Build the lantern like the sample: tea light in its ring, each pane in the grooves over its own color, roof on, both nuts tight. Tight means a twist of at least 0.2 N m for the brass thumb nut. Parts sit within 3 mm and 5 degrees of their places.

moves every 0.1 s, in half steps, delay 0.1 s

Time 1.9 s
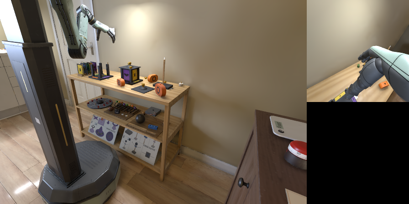C524 R396513607495588548600501509115t519487648i527625649m505626650r484626645e372529517

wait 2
Ri501500500m501500500r500488501
Ri502500500m502500500r500451492
Ri503500500m502500500r502430465
Rm502500500r503440438
Rr504472445
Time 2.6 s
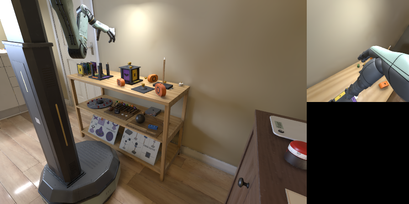C524 R396513607495588548600501509115t519487648i529625649m507626650r483576636e372529517

hold
Rr500500491
Ri500499500r500500497
R514498496500498500500t500504501i500494501m500496500
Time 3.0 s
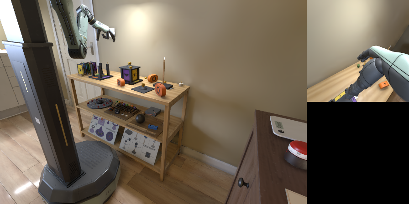C524 R396513607495588548600501509115t519487647i530625649m508626650r487548581e372529517

R535494489500494500500t500507501i500491501m500493500
R560492480500490500500t500510501i500489500m500490500
R582488474500488500500t500510500i500489500m500489500
R590488472500486500500t500510500i500490500m500489500
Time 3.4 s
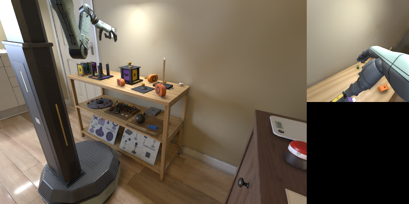C524 R403512605493588547599501513104t520494649i530615650m508619650r487548580e375530515

R590488472500486500500t500510500i500490500m500489500
R589488473502488499500t500511500i500489500m500489500
R590486475501488497500t500511500i500489500m500489500
R589488473499488498500t500511500i501496500m500489500
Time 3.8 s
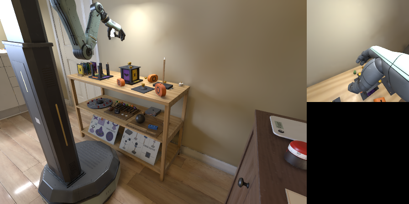C524 R422509599487588547597502524077t520507649i530602650m508605650r487548580e384530513

R590488472500488500500t500503500i500496500m500495500
R595486472502486499500t500503500m500496500
R599486471501486497500t500503500
R603486469499486498500t500502500
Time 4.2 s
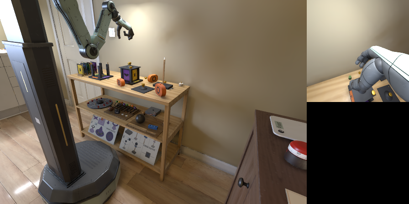C524 R442507593482588545594502534061t520515649i530595650m508595650r487548580e395528513

R604486468500484500500t500510499i500495499m500494499r500500497
R607486469500484500500t500501500i500499500m501500500r499500500
R607484469499486498500m500501500r500500501
R606484467501486497500
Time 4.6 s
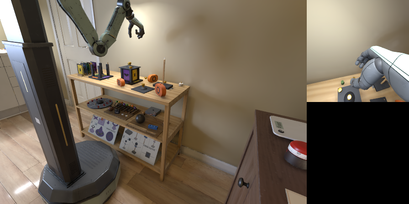C524 R465504586477588542589502546050t520522648i530591650m508591649r487548578e411523513

R604486468502484499500m500501500
R605486470500484500500
R607484469499486498500
R607484469501486497500
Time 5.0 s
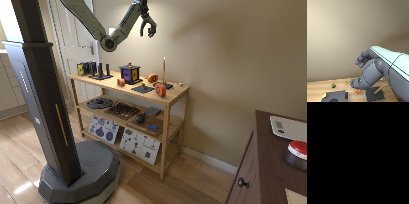C524 R489500579471588539582502557056t520519649i530593650m508594650r487549580e429514512

R604486468500486496500
R604484468496486493500
R604484471491486489500
R603484474488486479500
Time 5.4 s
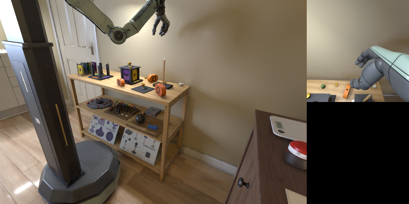C524 R512497572469589534575501566056t520519649i530593650m508594650r487549580e446501509

R600484473485486474500
R599484474485486474500
R600484473486486473500
R600484473487486470500
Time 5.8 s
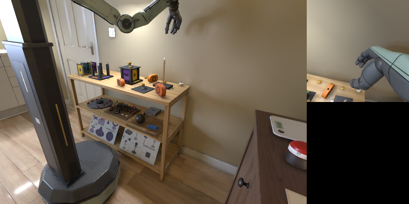C524 R535494565479595522566497575056t520519649i530593650m508594650r487549580e459485508

R598484472487488470500
R591486474488488472500
R578488479490490476500
R561490485493492481500
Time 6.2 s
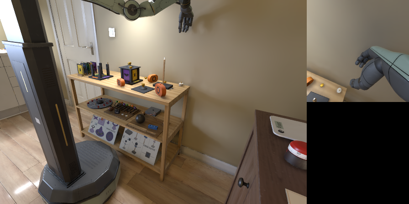C524 R557491558496599512556492582056t520519649i530593650m508594650r487549580e468467507

R536494490495496487500
R515498498
hold
hold
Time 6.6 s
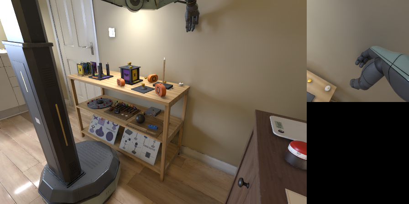C524 R567489555504600509552490585056t520519649i530593650m508594650r487549580e471457506

hold
hold
hold
R500504500
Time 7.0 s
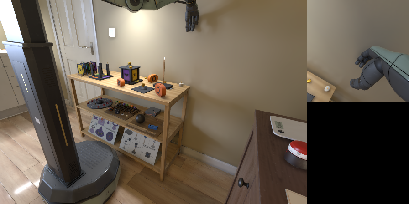C524 R567489556505600509552490585056t520519649i530593650m508594650r487549580e471458506

R500510500e499512498
R500518500e500520500
R500524500e500526500
R500528500e500530500
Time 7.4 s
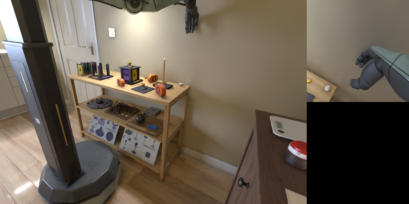C524 R567492556505600508552490585056t520519649i530593650m508594650r487549580e471460506

R498536501e499538498
R498542501e499542498
R500548500e499544498
R500552500e499546498
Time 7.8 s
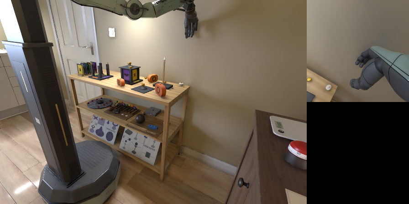C524 R567501556505600509552490585056t520519649i530593650m508594650r487549580e471468506

R500546500e499544498
R500540500e500542500
R500542500e500544500
R498544501e499544498
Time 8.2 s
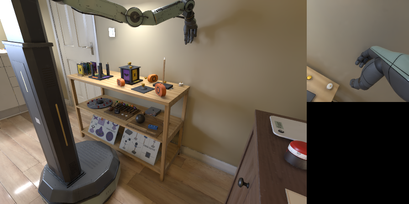C524 R567511556505600509552490585056t520519649i530593650m508594650r487549580e471478506

R500538500e499540498
R500538500e500540500
R499542498e499544498
R498544501e499544498
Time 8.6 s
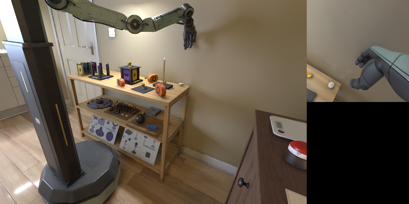C524 R567521556505600508552490585056t520519649i530593650m508594650r487549580e471487506

R500540500e500540500
R500538500e500540500
R500540500e500542500
R500544500e500544500
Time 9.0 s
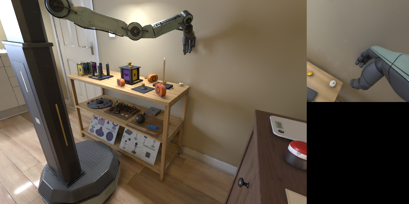C524 R567530556505600508552490585056t520519649i530593650m508594650r487549580e471497506

R500546500e499546498
R500542500e500544500
R498542501e500544500
R498544501e499544498
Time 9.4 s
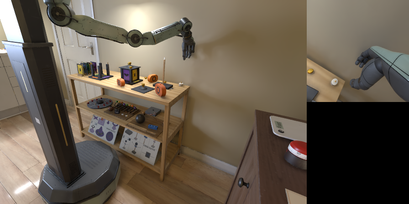C524 R567540556505600509552490585056t520519649i530593650m508594650r487549580e471507506

R500542500e499542498
R500542500e502542499
R500542500e500544500
R500542500e500544500
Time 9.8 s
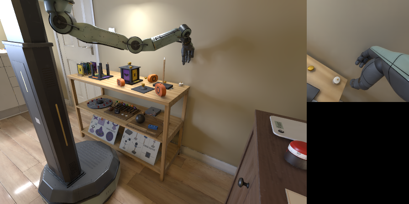C524 R567549556505600508552490585056t520519649i530593650m508594650r487549580e471516506

R500544500e499544498
R500544500e499544498
R500542500e499544498
R500542500e500544500
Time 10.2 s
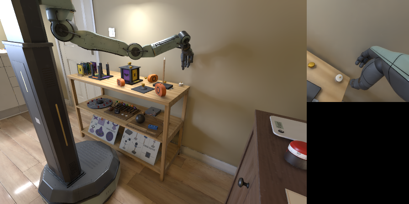C524 R567559556505599509552490585056t520519649i530593650m508594650r487549580e471526506

R498544501e500544500
R498542501e499542498
R500538500e499540498
R500540500e502542499
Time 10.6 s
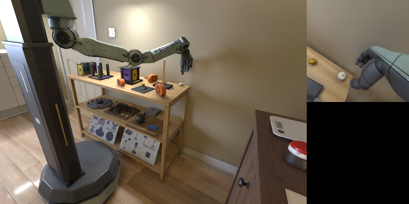C524 R567568556505600509552490585056t520519649i530593650m508594650r487549580e471535506

R500540500e502542499
R500536500e502540499
R500528500e502534499
R500522500e500524500
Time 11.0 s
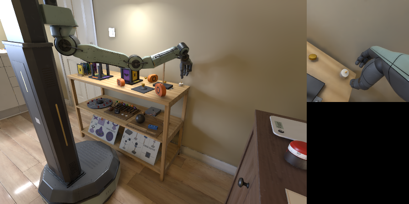C524 R567577556505600508552490585056t520519649i530593650m508594650r487549580e471544506

R500514500e497516499
hold
hold
hold
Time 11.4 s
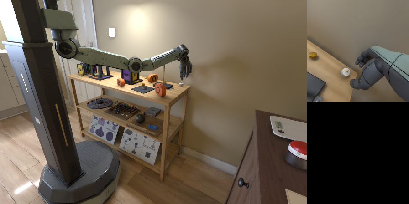C524 R567579556505599509552490585056t520519649i530593650m508594650r487549580e471548506

hold
R492514502500498500500t500498500i500502500m500502500
R482524506498496501500t500495500i500506500m500505500
R479528508497496502500t500492500i500509500m500508500
R481526507497496502500t500490500i500511500m500510500
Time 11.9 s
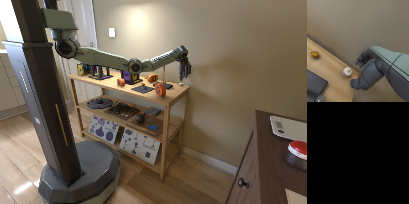C524 R565582556505600508551490585060t520517649i530595650m508596650r487549580e470551506

R484528505498496501500t500490500i500510500m500510500
R487530505
R493530504498498501500
R497532502
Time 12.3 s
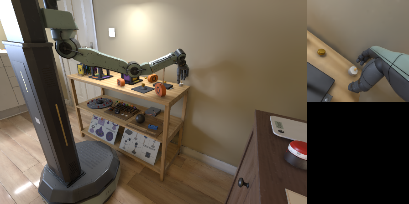C524 R561588557504600507549492587083t519506649i530608650m508607650r487549580e468557507

R498532501
R499530498
R500516500
R500504500
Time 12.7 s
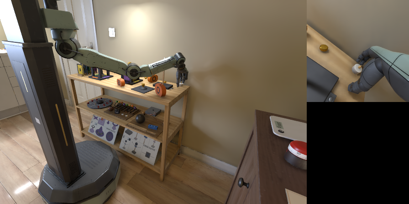C524 R561594557503600506548493587085t519504649i530608650m508608650r487549580e467559507

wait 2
Rt500502500i500499500m500498500
Rt500505500i500496500m500495500
hold
Rt500505500i500496500m500495500
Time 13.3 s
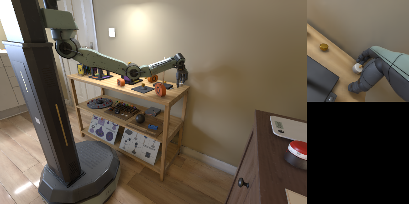C524 R561595557504600506548493587082t520506649i530607650m508606650r487549580e467559507

Rt500504500i500496500m500495500
Rt500504500i500496500m500495500
Rt500504500i500496500m500495500
Rt500504500i500496500m500495500
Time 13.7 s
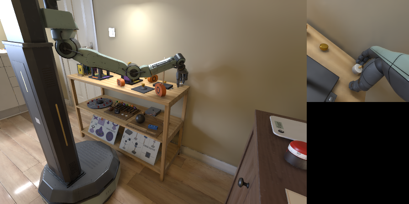C524 R561595557504600506548493587070t520511649i530602650m508600650r487549580e467559507

Rt500504500i500496500m500495500
Rt500504500i500496500m500495500
Rt500504500i500495500m500495500
Rt500504500i500495500m500495500
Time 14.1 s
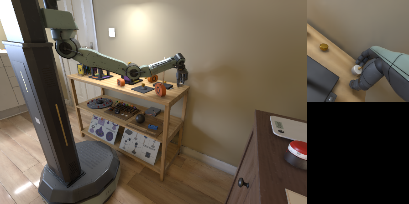C524 R561595557504600506548493587060t520516649i530597650m508594650r487549580e467559507

Rt500504500i500495500m500495500
Rt500504500i500495500m500495500
Rt500504500i500495500m500495500
Rt500504500i500494500m500495500
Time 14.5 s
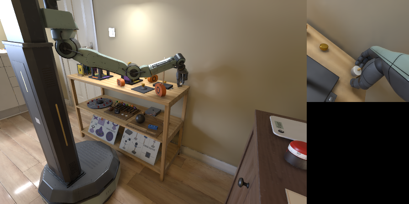C524 R561595557504600506548493587049t520521649i530591650m508588650r487549580e467559507

Rt500504500i500494500m500495500
Rt500504500i500494500m500495500
Rt500504500i500494500m500495500
Rt500505500i500494500m500495500
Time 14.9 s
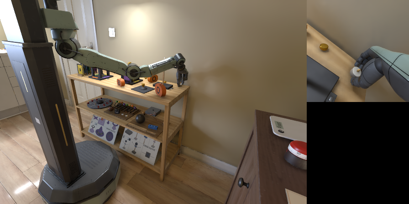C524 R561595557504600506548493587038t520525649i530583650m508581650r487549580e467559507

Rt500505500i500494500m500495500
Rt499500500i500494500m500500499
Rt500506499i500497499m500497499r500500499
Rt501513497i500496498m500495498r500500496
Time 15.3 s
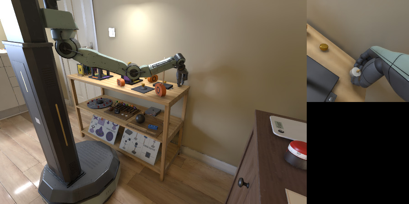C524 R561595557504600506548493587032t520527649i531578651m508578650r487549580e467559507

Rt502516497i499495498m500494498
Rt501512497i499496498m500495498r500500496
Rt501511498i499495499r500500497
Rr500500497
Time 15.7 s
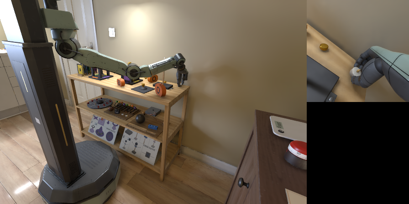C524 R561595557504600506548493587030t520529649i531578650m508578650r487549576e467559507

Rr500500497
Rt501512497i499494498r500501497
R500494500r500501497
R500484500t501513497m499494498r500501497e500484500
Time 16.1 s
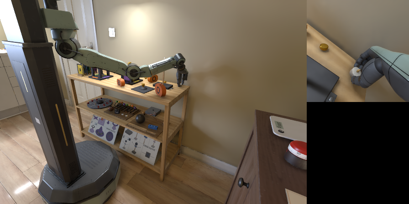C524 R561595557504600506548493587030t520529649i531578650m508578650r487549572e467559507

R500472500r500501497e500472500
R500462500e500464500
R498456501t502513497i499493498r499501498e502460499
R500452500t502514497r499501499e500456500
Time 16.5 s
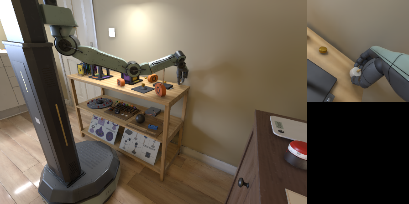C524 R561589557504600506548493587030t520529648i531578650m508577650r487550568e467554507

R500454500e500456500
R499458498e500458500
R500456500e500458500
R500460500e500460500
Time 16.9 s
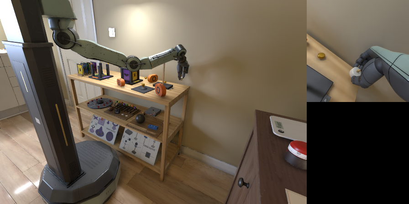C524 R561579557504600506548493587030t520529648i530578650m508577650r486551567e467545507

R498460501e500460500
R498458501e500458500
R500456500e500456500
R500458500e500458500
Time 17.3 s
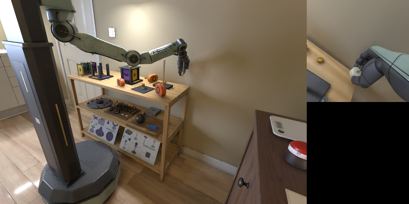C524 R561570558504600506548493587030t520529648i530578650m508577650r486551567e467535507

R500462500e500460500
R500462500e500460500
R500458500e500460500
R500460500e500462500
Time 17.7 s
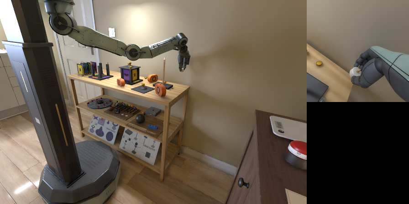C524 R561561557503600506548493587030t520529648i530578650m508577650r486551567e467526507

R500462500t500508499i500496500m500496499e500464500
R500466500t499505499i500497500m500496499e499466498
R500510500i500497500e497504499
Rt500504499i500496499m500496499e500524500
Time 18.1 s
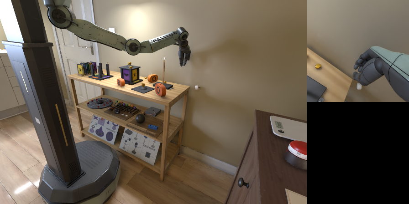C524 R561553557504600506548493587007t521544646i530570648m507570647r486551567e467518507

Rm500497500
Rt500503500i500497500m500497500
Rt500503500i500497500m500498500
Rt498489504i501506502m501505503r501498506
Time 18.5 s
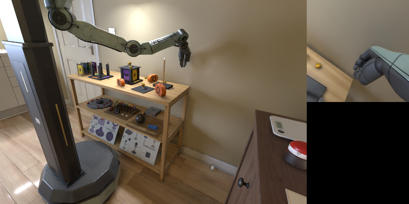C524 R561556558503600506548493587000t521548645i530566648m507566647r486551567e467521507

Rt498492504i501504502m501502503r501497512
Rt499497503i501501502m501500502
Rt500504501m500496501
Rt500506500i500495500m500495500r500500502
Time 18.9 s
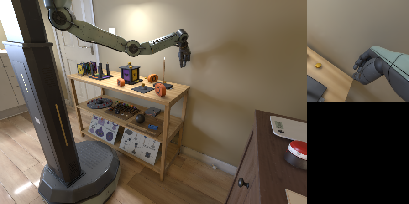C524 R561556557503600506548493587009t519541649i531569650m508568650r487548578e467521507

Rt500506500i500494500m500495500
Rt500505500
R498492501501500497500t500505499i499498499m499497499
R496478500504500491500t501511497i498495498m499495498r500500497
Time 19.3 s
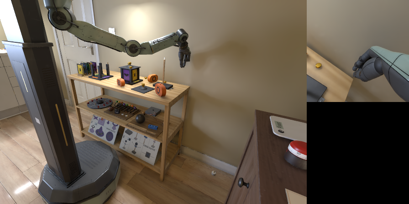C524 R561556557504600506548493587000t520548649i531563650m509562650r487548579e467521507

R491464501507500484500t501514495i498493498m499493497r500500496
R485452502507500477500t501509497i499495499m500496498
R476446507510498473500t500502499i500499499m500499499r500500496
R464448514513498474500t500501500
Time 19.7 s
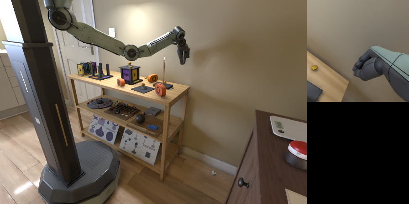C524 R560548558515598510547484587000t519551648i530562650m508561650r487548576e464530506

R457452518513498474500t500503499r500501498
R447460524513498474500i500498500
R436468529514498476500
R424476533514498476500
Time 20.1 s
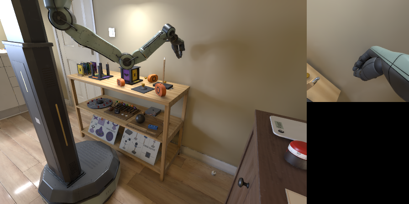C524 R552537562535592519541466585000t519550649i531563650m508562650r487549573e455544506

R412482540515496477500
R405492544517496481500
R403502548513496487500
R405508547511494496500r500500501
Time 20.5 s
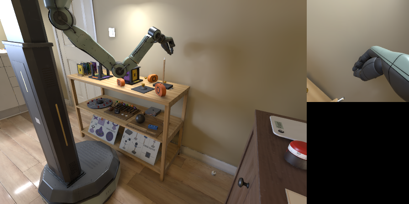C524 R534533570550581530532451581000t519550649i531562650m508562649r487549573e440559508

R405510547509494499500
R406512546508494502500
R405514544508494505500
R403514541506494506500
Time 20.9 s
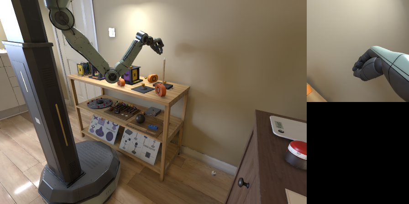C524 R513534581551578537528444578000t519550649i531562650m508562649r487549574e426569510

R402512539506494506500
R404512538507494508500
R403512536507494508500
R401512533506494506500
